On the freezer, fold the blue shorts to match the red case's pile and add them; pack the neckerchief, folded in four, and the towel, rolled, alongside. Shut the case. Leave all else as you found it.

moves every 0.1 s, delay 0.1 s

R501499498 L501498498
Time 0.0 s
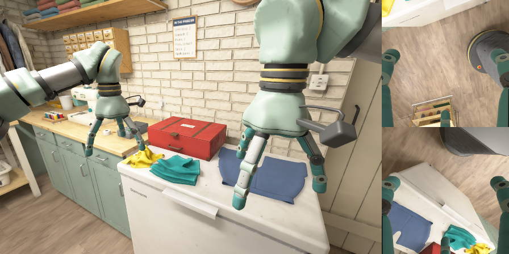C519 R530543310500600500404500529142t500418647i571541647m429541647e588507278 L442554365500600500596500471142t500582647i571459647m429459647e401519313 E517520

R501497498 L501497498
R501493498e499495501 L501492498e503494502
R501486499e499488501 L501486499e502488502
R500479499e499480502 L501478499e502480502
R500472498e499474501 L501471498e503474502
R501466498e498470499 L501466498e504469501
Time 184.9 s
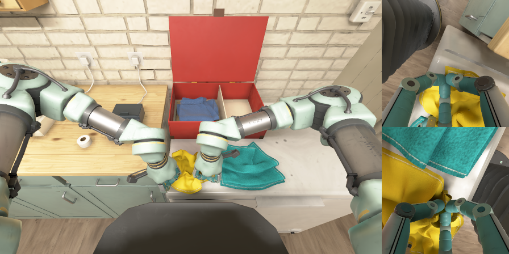C547 R513639317500600500476500403002t500490643i507503642m492504643e580561321 L478638310510599500419509557000t500509643i505496643m494496642e410549320 E500548

R514485495
R508491497
hold
hold
hold
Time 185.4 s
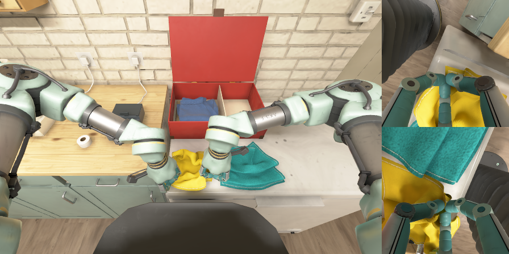C547 R517634316500600500476500403002t500490643i507503642m492504643e585557320 L478638311510599500419508557000t500509643i505496643m494496642e410549320 E500548

hold
hold
R502494500 L498493501500501501500
R504489502 L496486503500502502500
R506481504 L494477506500503504500
R507475506 L492470508501504505500e502469498
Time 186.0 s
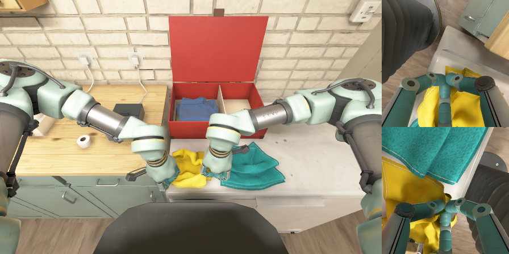C547 R518632316500600500476500403002t500490643i507503642m492504643e585556320 L477636311509600500419508558000t500509643i505496643m494496642e410547319 E500548

R506470507 L492464510501505506500e503463497
R504467507 L492461511501505506500e503460495
R502466508 L493459511500504505500e500463493
R500465508 L493458510500503504500
R500464507 L494457510
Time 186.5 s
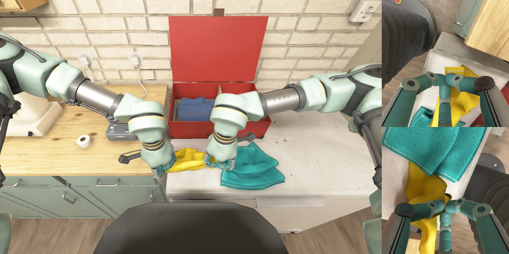C547 R520620319500600500476500403002t500490643i507503642m492504643e588548319 L474621316501600500423501563000t500509643i505496643m494496642e410533318 E500548

R499464507 L495457510
R500464507 L495457511
R500464507 L495456510
R500464507 L496456510
R500464507 L496456509
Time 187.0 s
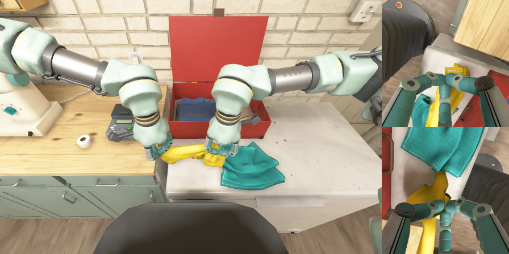C547 R520605323500600500476500403002t500490643i507503642m492504643e589538318 L471604321500600500423500564000t500509643i505496643m494496642e407521313 E500548

R500464506 L497457509
R500464506 L497457509
R499463506m524486481 L497456509
R500463506 L497455509e501475487
R500463505 L498455508
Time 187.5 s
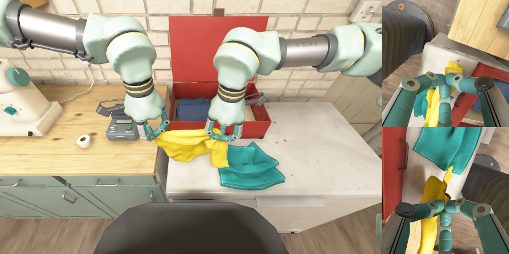C547 R520591326500600500476500403002t500490643i507503642m492504643e589529316 L470586325500600500423500564000t500509643i505496643m494496642e405511307 E500548

R500463505 L498456508
R500465505 L499458507
R500467504 L499460507
R499472504 L499466505
R500478502 L500473504
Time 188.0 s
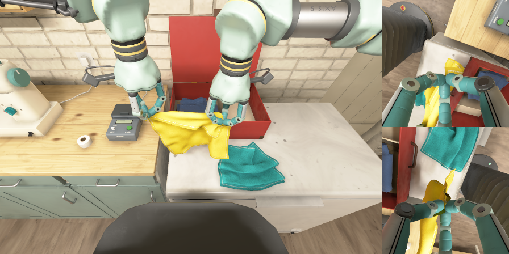C547 R519577329500600500476500403002t500490643i507503642m492504643e588520313 L470569329500600500423500564000t500509643i505496643m494496642e405502302 E500548

R500486501 L500484502
L500491500
hold
hold
hold
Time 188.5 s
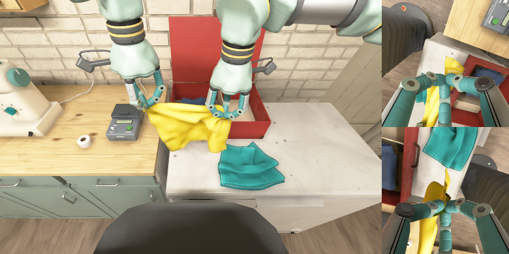C547 R519573329500600500476500403002t500490643i507503642m492504643e587516312 L470564330500600500423500564000t500509643i505496643m494496642e406498300 E500548

hold
hold
L500499499
hold
hold
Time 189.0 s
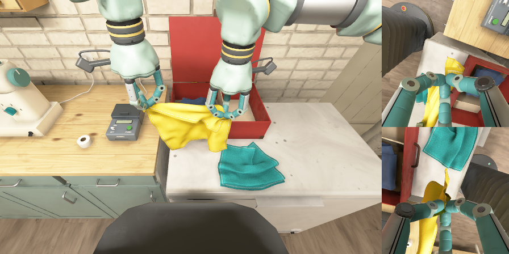C547 R519573329500600500476500403002t500490643i507503642m492504643e587516312 L470564330500600500423500564000t500509643i505496643m494496642e406498300 E500548

hold
hold
hold
hold
hold
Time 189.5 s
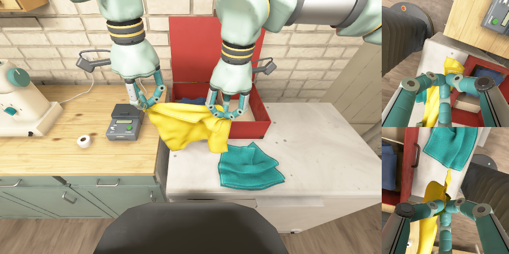C547 R519573329500600500476500403002t500490643i507503642m492504643e587516312 L470564330500600500423500564000t500509643i505496643m494496642e406498300 E500548

hold
hold
hold
hold
hold
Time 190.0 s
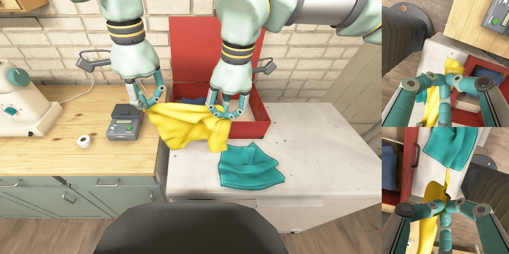C547 R519573329500600500476500403002t500490643i507503642m492504643e587516312 L470564330500600500423500564000t500509643i505496643m494496642e406498300 E500548

hold
hold
B500498500
B500494500
B500487500
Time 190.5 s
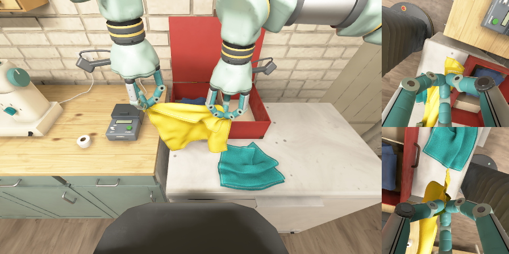C547 R519573329500600500476500403002t500490643i507503642m492504643e587516312 L470564330500600500423500564000t500509643i505496643m494496642e406498300 E500548

B500479500
B500471500
B500465500
B499459500
B499453500
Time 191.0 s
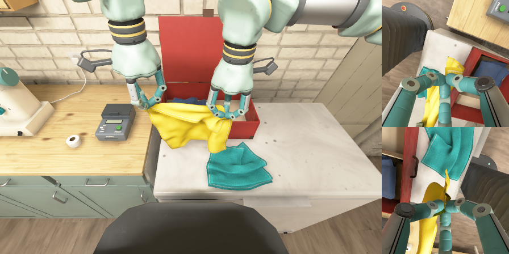C547 R520573329500600500476500403002t500490643i507503642m492504643e586516312 L470564330500600500423500564000t500509643i505496643m494496642e405498300 E500548

B500448501
B500444501
B499440500
B499436500
B500433500
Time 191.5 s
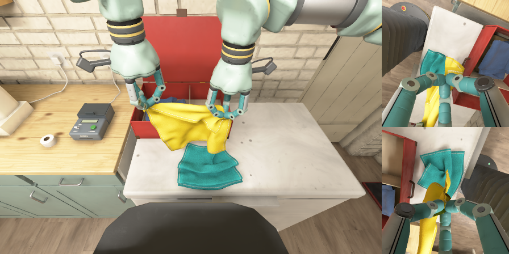C547 R520573329501600500476500403002t500490643i507503642m492504643e585516312 L470564330500600500423500564000t500509643i505496643m494496642e403498300 E500548

B500431500
B499431500
B499431501
B500431501
B500432500
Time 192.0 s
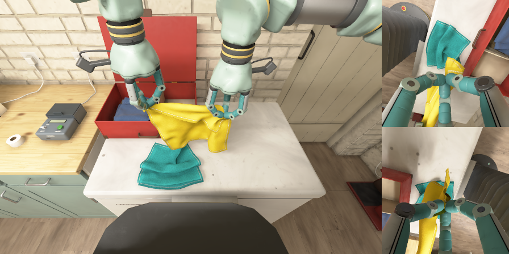C547 R519573329500600500476500403002t500490643i507503642m492504643e583516312 L470564330500600500423500564000t500509643i505496643m494496642e402498300 E500548

B499435500
B499438500
B500441500
B500445500
B499450500
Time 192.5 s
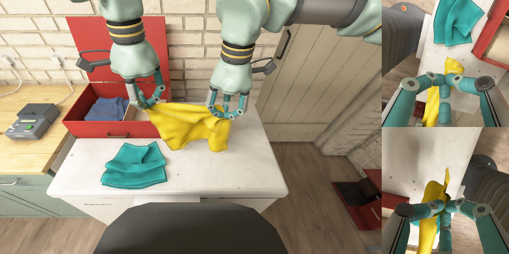C547 R519573329500600500476500403002t500490643i507503642m492504643e584516312 L469564330500600500423500564000t500509643i505496643m494496642e402498300 E500548

B499456500
R497498498500500500500 B500462500
R497498498 B500469501
B500475501
B500482500
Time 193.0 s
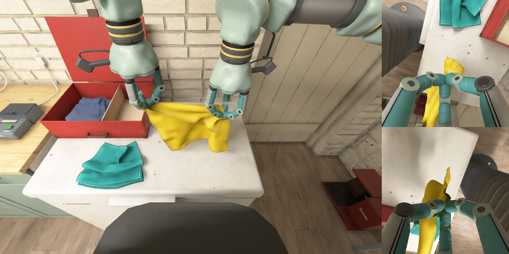C547 R519573329500600500476500403002t500490643i507503642m492504643e585516312 L469564330500600500423500564000t500509643i505496643m494496642e403498300 E500548

B500489500
hold
hold
hold
hold
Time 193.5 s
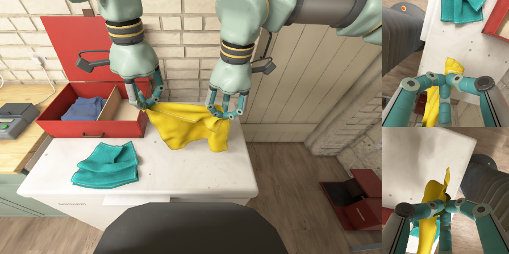C547 R519573329500600500476500403002t500490643i507503642m492504643e587516312 L469564330500600500423500564000t500509643i505496643m494496642e406499300 E500548

hold
hold
hold
hold
hold
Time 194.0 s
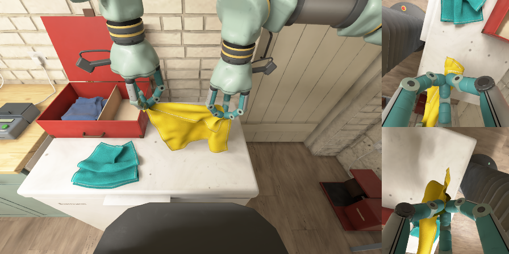C547 R519573329500600500476500403002t500490643i507503642m492504643e587516312 L470564330500600500423500564000t500509643i505496643m494496642e406498300 E500548

hold
hold
hold
hold
hold
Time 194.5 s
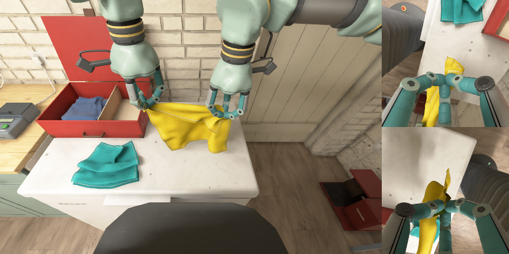C547 R519573329500600500476500403002t500490643i507503642m492504643e587516312 L470564330500600500423500564000t500509643i505496643m494496642e406498300 E500548

hold
hold
hold
hold
hold
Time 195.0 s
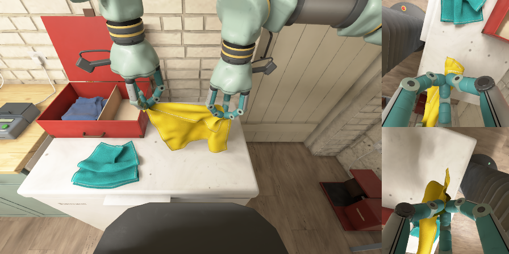C547 R519573329500600500476500403002t500490643i507503642m492504643e587516312 L470564330500600500423500564000t500509643i505496643m494496642e406498300 E500548

hold
hold
hold
hold
R500499497 L500499497
R502502490 L502501490
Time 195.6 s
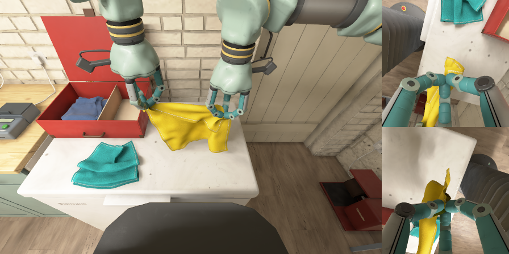C547 R519573329500600500476500403002t500490643i507503642m492504643e587516312 L470564330500600500423500564000t500509643i505496643m494496642e406498300 E500548

R505506481 L505503480
R509512470 L508507468
R511517462 L510511460
R512524458 L511515458
R512529460 L511519459
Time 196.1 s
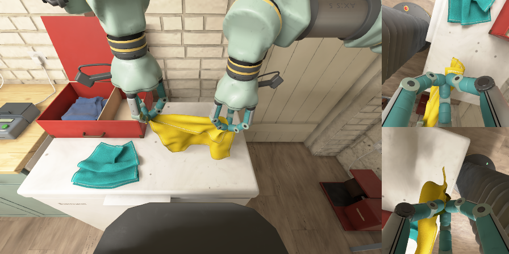C547 R522577320500600500476500403002t500490643i507503642m492504643e591519312 L472567320500600500423500564000t500509643i505496643m494496642e406498300 E500548

R510535465 L510523465
R509538471 L508525471
R506542479 L506527479
R504543485 L504529486
R502543494 L502533494
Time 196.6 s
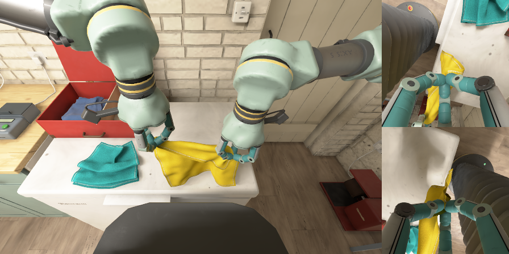C547 R525592308500600500476500403002t500490643i507503642m492504643e595528313 L476577308500600500423500564000t500509643i505496643m494495642e408501303 E500548

R501541501 L500536501
R501537510 L499535509
R501532517 L500531517e505519513
R501525526 L499525526
R501520533 L500521533
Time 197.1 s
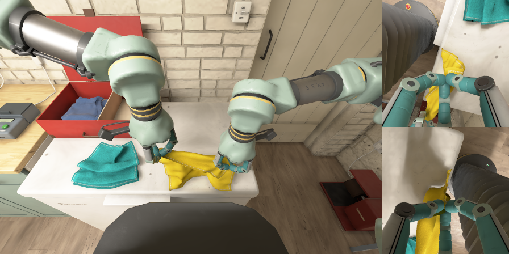C547 R526608310500600500476500403002t500490643i507503642m492504643e595539315 L477591310500600500423500564000t500509643i505496643m495495642e410509309 E500548

R501518538 L499518538
R501517539 L499517540
R500516537501500500500 L499517540
R500515534502500500500 L499518538502500501500
R501515531 L499518537
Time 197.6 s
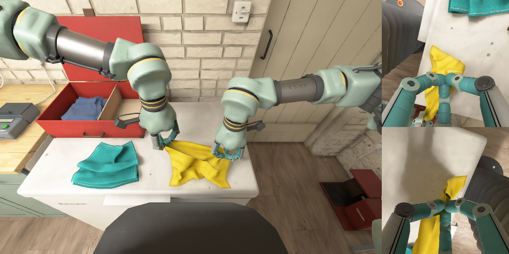C547 R526615325500600500476500403002t500490643i507503642m492504643e595544316 L477599326500600500423500564000t500509643i505496643m495495642e411515313 E500548

R501515529503500500500 L499519537503500500500
R501514529 L499519537503500500500
R500515529503500500500 L499520537503500500500
R500515529 L499520537503500500500
R500516527503500499500 L499520536503500500500
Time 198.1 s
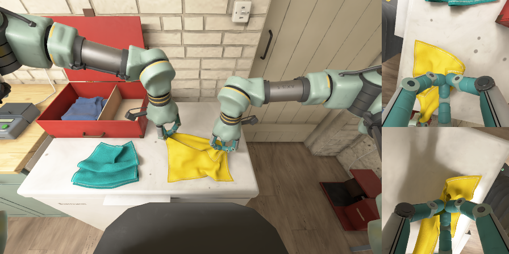C547 R526622337499600503476502403002t500490643i507503642m492504643e592547317 L477607341500600502423498564000t500509643i505496643m495495642e414522316 E500548

R501516526 L499521534503500500500
R500516525503500500500 L499521533503500500500
R501515524503500500500 L499522532504500500500
R500515523504500500500 L499523532504500500500
R500515522504500500500 L500525531504500500500
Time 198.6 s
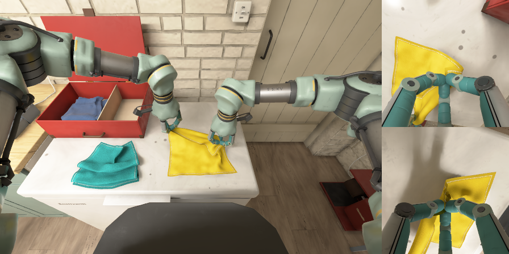C547 R526628348500600506476506403002t500490643i507503642m492504643e589552318 L476616355500600506423496564000t500509643i505496643m495495642e418530320 E500548

R500516521505501500500 L500526531504500500500
R501516520505501500500 L499526530505500500500
R501517518505500500500 L499527529505500500500
R500516517504500500500 L499528527505500500500
R500514514504500500500 L499529526505500500500
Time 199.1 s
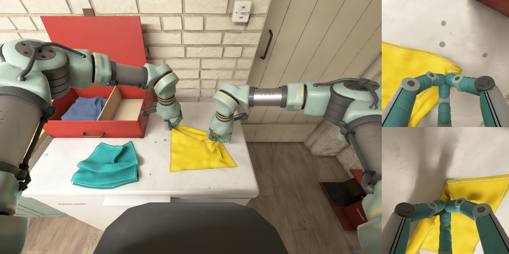C547 R526636357500599512476511404002t500490643i507503642m492504643e586556319 L476628369500599512424493564000t500509643i505496643m495495642e424539323 E500548

R500512511504500500500 L499528524
R501510509504500500500 L499527522504499500500
R501508506 L499523517
R501506504502500500500 L499518513503500500500
Ri478488483 L499511507
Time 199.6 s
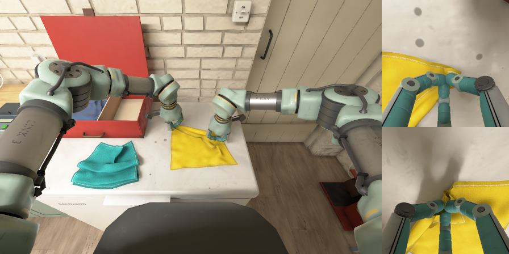C547 R526641362499599516476516404002t500490643i506503642m492504643e585560319 L476639378500599516423490564000t500509643i505496643m495494642e429550324 E500548

hold
hold
hold
hold
Rt500516490i481490486m521488484 Lt500484490i480512483m519514484
Rt500504497i494497496m508496494 Lt500497498i494504495m505506495
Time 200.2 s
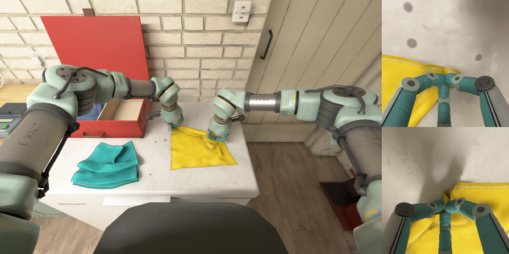C547 R526642363499599517476516404001t500490643i506503642m492504643e584561320 L477642380500599517424489564000t500509643i505496643m495494642e430553325 E500548

Rt500489502i511507503m491506502 Lt500512502i511494502m488496502
Rt500484503i517511505m484510504 Lt500518503i518490504m482492504
Rt500483503i519512505m482511504 Lt500519503i520488505m480491505
Rt500491502i511507503m489506503 Lt500510502i512493503m488494503
Ri504502501 Lt500503501i504497501m495498501
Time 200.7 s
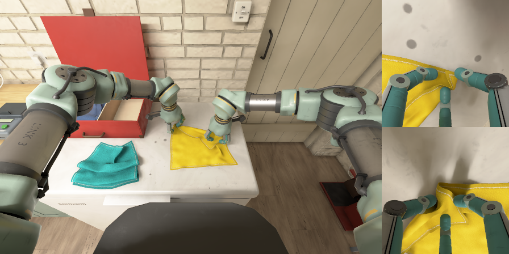C547 R526642363500599517476516404035t500474646i522513646m478513646e585561319 L476642380500598517424489564035t500527646i522488646m478487646e430553325 E500548

Lt500499500
Rt500501500 L500498499m501500500
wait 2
L500497498
R499498499
hold
R500497499 L499497499
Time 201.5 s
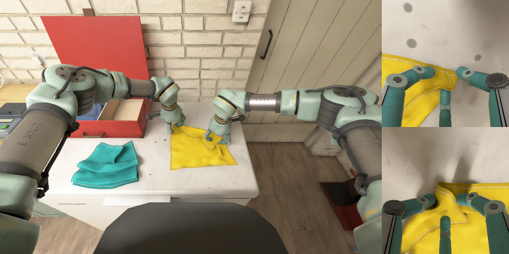C547 R526641363500599517476516404039t500473647i524514647m476514647e584561319 L476641380500598517424489564038t500527646i523486647m477486647e430552325 E500548

R500497499
R500494498 L499493498
R500491498 L500488496e502492501
R500485497 L500480494
R500480496 L500474491
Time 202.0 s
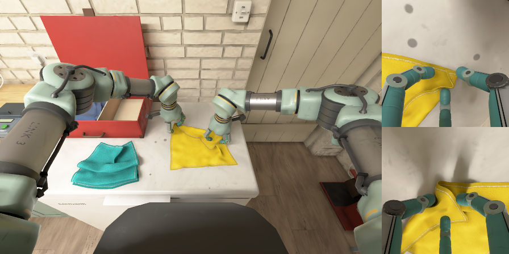C547 R526640363499599517476516404039t500473647i524514647m476514647e585560319 L476640380500598517424489564038t500527646i523486647m477486647e430551325 E500548

R500478494 L500476487499502501500
R500480493 L500483484498505501500
R501485491499500500500 L501491480497508501500
R504491490497499500500 L502496477496511501500
R508495488496498500500 L504498474496513501500
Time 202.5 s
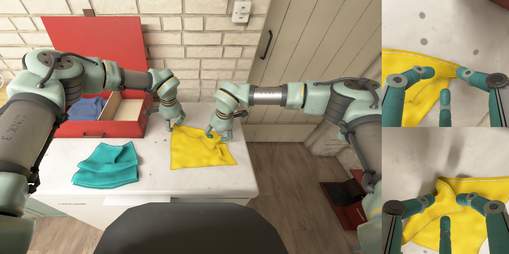C547 R526633361499599517476516404039t500473647i524514647m476514647e586556319 L477632375500599516427489567038t500527646i523486647m477486647e427544324 E500548

R514498485495498500500 L505498471496513501500
R519499482494498499500 L506499468496513501500
R522499480494498499500 L507499466495513501500
R522499479494497500500e517494492 L508499465495514501500
R522499479494497500500e516495492 L507499465495514501500
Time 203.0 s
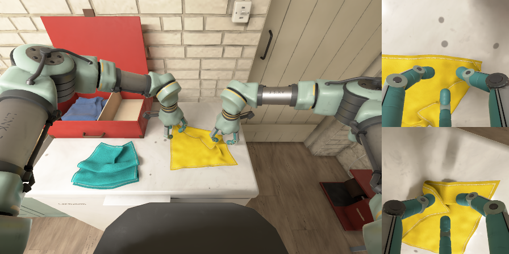C547 R532632355500600510479510403039t500473647i524514647m476514647e592554317 L479632363501599510440493580038t500527646i523486647m477486647e425542323 E500548

R519499479494497500500 L507499465496514501500
R514499480494498500500 L506499465496513502500
R509501481495498500500 L505499466496513502500
R505504482 L503500467495513501500
R502508483 L502503469496511501500
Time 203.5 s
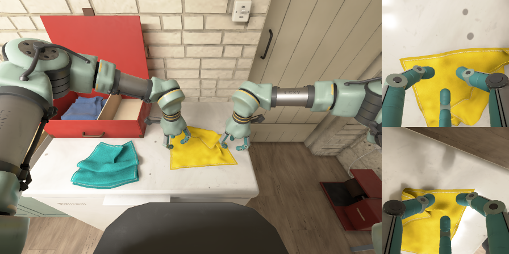C547 R539632347499600502482502402039t500473647i524514647m476514647e598552313 L482632349500600504457497590038t500527646i523486647m477486647e424539323 E500548

R500513484499500499500 L500508471e502503501
R499517485 L500515472e501506501
R499520487 L499521474
R499519488 L499524477
R499516490 L499522482
